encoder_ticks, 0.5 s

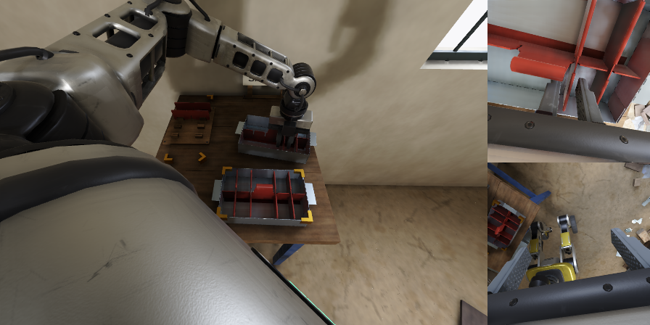R joints 155 42 -115 95 -42 108 -129, 338 -208 459, 0 0 -100, 0 -100 0, 110. L joints 92 42 -114 93 -89 67 -100, 468 217 35, 0 0 -100, 50 -87 0, 22. Torso joints 380. Base. Head 42 54. Camera 94 49 464, 44 40 -81, 67 -74 0
3811,2523,745,3127,1570,3280,575,110,3096,2529,752,3106,1030,2816,913,22,380,0,0,2048,2529,2660

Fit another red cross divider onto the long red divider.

3811,2522,745,3127,1570,3280,575,110,3177,2597,784,3164,1073,2901,962,26,380,0,0,2048,2529,2659
